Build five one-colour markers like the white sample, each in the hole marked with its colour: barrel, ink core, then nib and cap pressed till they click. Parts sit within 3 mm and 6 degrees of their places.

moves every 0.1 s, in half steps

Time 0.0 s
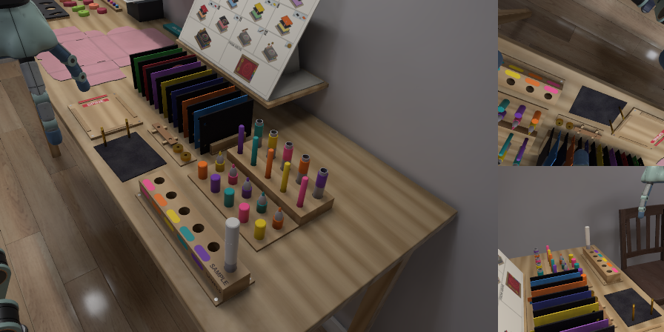C540 R429577369501600500443500582142t500418647i571541647m429541647e350481378

Rt500501500i499500500m501500500
R517500509500506500500t500512500i490494500m510494500
R544500523500514500500
R568502533500520500500t500510499i491495499m509495499
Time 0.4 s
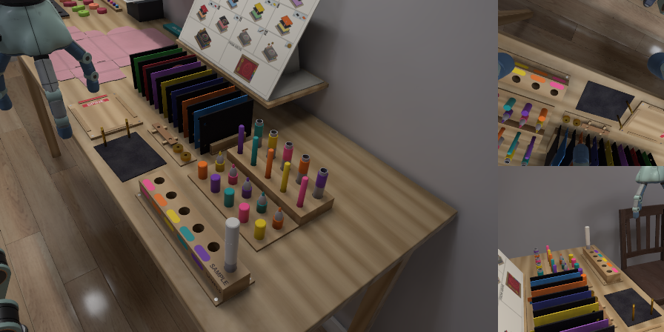C540 R436577372501600500449500586125t500429647i561535647m439535647e353483378

R583502542500526500500t500507499i491495499m509495499
R589502546500528500500t500506500i490495500m510495500
R590500548500528500500t500505500i490494500m510494500
R589502546500528500500t500506500i489494500m511494500
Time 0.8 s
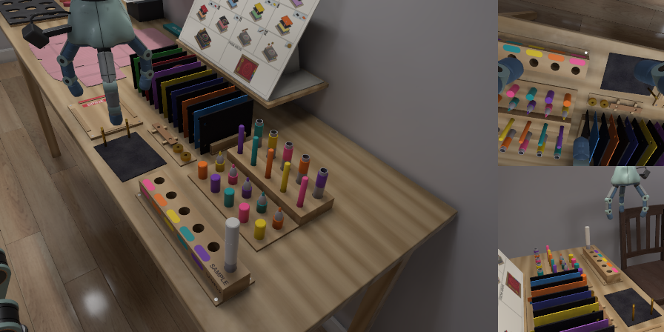C540 R455577382500600500468500595104t500437647i550529647m450529647e369492380

R591506546500528498500t500507500i490494500m510494500
R581516541500526498500t500508500i490494500m510494500
R564530534500522498500t500508500i490494500m510494500
R542528521502514498500t500509500i490494500m510494500
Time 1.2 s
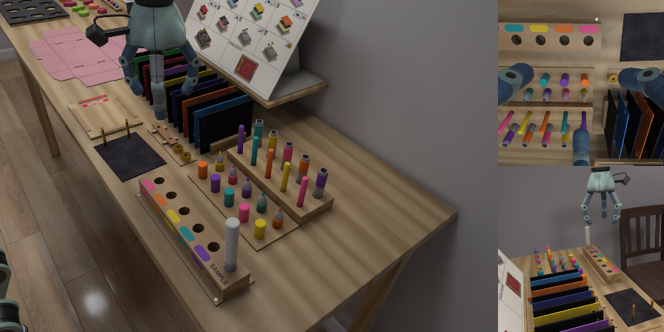C540 R471581390499600499485501599079t500446646i538522647m462522647e384505383

R517514509t500509500i490494500m510494500
Rt500511500i490494500m510494500
Rt500512500i490494500m511494500
R500500498500500500500t500512500i490494500m510494500
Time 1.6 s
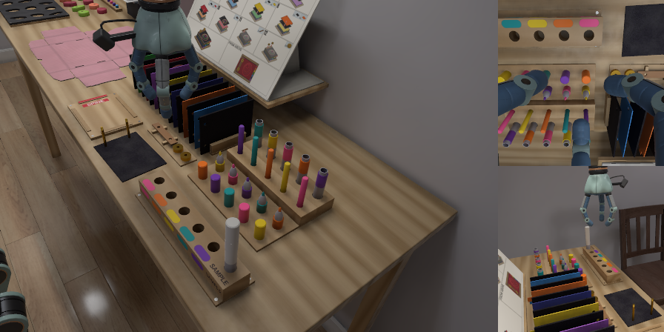C540 R471582391500600500486500599051t500460647i526515647m474515647e386507383

Rt500512500i495497500m505497500 B501499500
R500500500t500512500i496498500m504498500 B504496500
Rt500504500i497498499m503498499 B509490500
Rt500511496i483490492m517490492 B514484500
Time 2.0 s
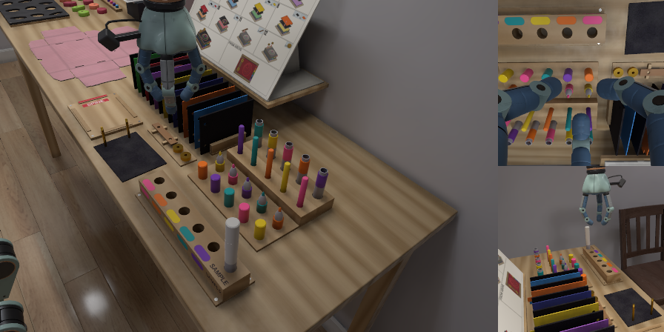C540 R475582390500600500487500599035t500471646i521512646m480512646e389507382

Rt500503499i498499499m502499499 B519478500
Rt500513496i487493494m513492494 B523474500
Rt500498502i508505504m492505504 B526470500
Rt500498502i507504503 B529467500
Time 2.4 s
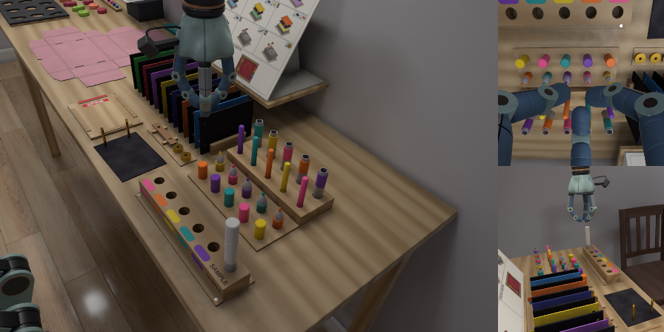C540 R490582386500600500487500599020t500479645i514508644m486508644e403507379

B531466500
B532465500
B531465500
Rm499500500 B530466500
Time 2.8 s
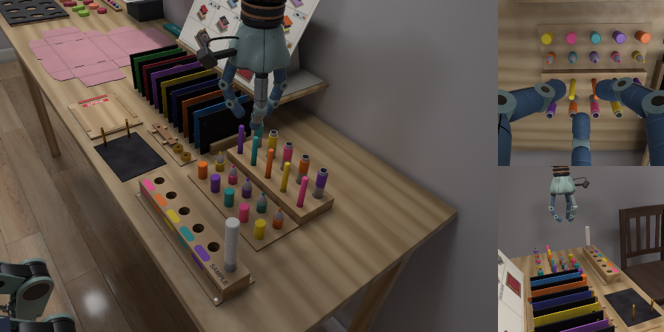C540 R511582381500600500487500599032t500476646i520512646m480512647e423507374

B528469500
B525472500
B522475500
B518480500
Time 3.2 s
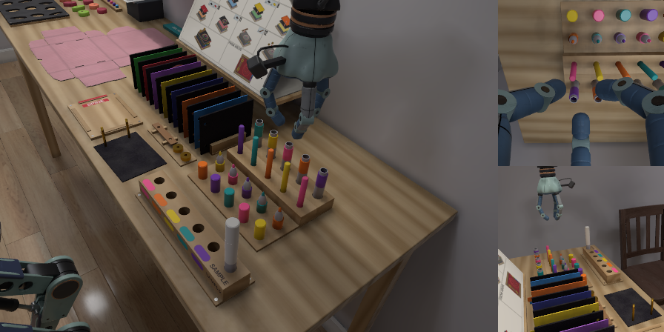C540 R526582377500600500487500599032t500476646i520512646m479512647e439507370

B513485500
B508491500
hold
hold
